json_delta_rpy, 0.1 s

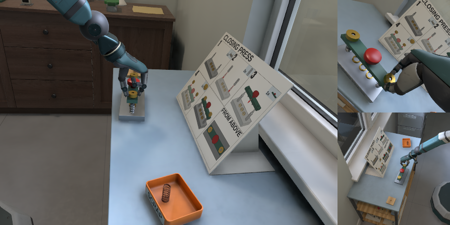R 629 -133 97, 0 0 -100, 97 -25 0, 14, tips 14 26 125, 16 65 125, 6 44 70. Camera 287 -837 502, 49 71 -51, 85 -51 10

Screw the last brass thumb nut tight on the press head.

{"arm": {"grip": 0.19, "thumb": {"thumb_x": -0.1, "thumb_y": -3.0, "thumb_z": 0.1}, "index": {"index_x": -0.7, "index_y": 2.3, "index_z": 0.2}}}
